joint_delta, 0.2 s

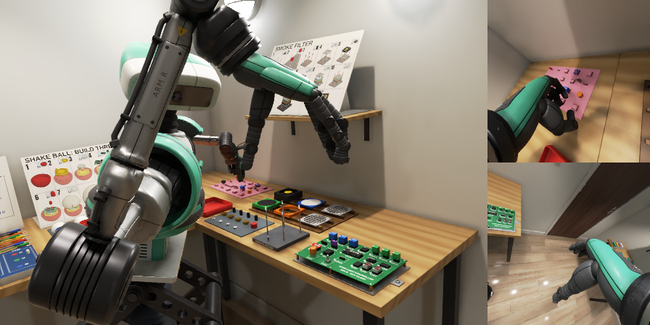R joints -23 80 97 117 99 -115 18, 299 -434 384, 0 -1 -100, 100 0 0, 96, tips 15 -12 123, 21 106 124, 4 106 125, -13 107 122, -28 104 102. L joints 94 132 -95 131 46 -70 91, 268 599 78, 11 3 -99, -19 -98 -5, 15, tips 17 -26 106, 17 -69 108, 6 -43 74, -10 -41 66, -21 -39 59. Torso joints 195. Base. Camera 216 -901 486, 4 98 -21, 99 -6 -9

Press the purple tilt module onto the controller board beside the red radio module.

R499501499500499501500500 L509462496402509467550499i499500500m500500500r500500500l500500500 B500500500
